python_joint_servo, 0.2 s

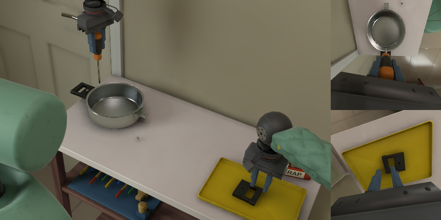R joints 105 61 -110 121 -88 80 -120, 654 -297 64, 1 0 -100, 3 100 0, 27. L joints -44 131 46 105 116 -78 121, 749 334 249, 0 1 -100, -98 19 0, 28. Torso joints 547. Base. Camera -202 -455 972, 68 38 -62, 51 -86 4
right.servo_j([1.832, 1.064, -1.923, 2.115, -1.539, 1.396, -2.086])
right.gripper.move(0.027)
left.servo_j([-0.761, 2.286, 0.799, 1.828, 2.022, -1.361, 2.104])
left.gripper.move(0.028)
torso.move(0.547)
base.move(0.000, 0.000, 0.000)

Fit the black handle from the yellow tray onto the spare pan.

right.servo_j([1.813, 1.061, -1.927, 2.109, -1.546, 1.381, -2.080])
left.gripper.move(0.000)
